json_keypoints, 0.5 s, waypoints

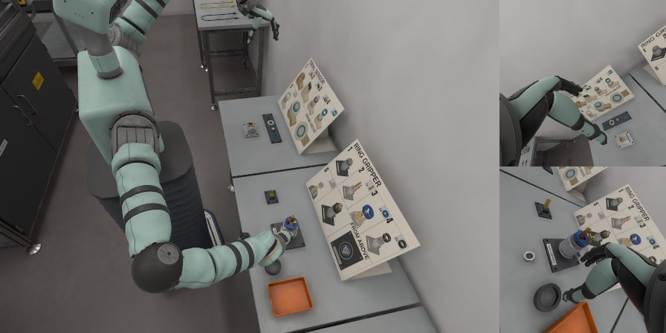R 322 -488 125, -1 -2 -100, 93 36 -1, 63, tips 12 1 105, 18 77 105, 3 77 105. L 475 38 545, 0 0 -100, -100 0 0, 81, tips 13 10 103, 18 -89 104, 3 -90 105. Base. Camera 88 -750 960, 26 57 -78, 92 -39 2
{"right": {"points": [322.2, -486.2, 244.7, 282.7, -503.0, 125.1, 360.4, -473.2, 124.2], "thumb": [12.5, 1.4, 104.6], "index": [18.0, 77.4, 105.2], "middle": [3.4, 77.0, 105.2]}, "left": {"points": [475.1, 38.1, 665.1, 424.9, 38.4, 545.1, 525.5, 38.5, 545.1], "thumb": [12.7, 10.3, 103.3], "index": [17.8, -89.0, 104.3], "middle": [3.4, -89.5, 105.2]}, "base": [0.0, 0.0, 0.000]}

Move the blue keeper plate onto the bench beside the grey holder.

{"right": {"points": [374.9, -444.5, 283.4, 333.0, -445.5, 163.4, 416.5, -444.1, 163.3], "thumb": [12.7, 1.1, 104.6], "index": [18.0, 77.4, 104.8], "middle": [3.3, 77.2, 105.2]}, "left": {"points": [475.5, 38.2, 665.0, 425.1, 38.4, 545.1, 525.7, 38.4, 545.0]}}
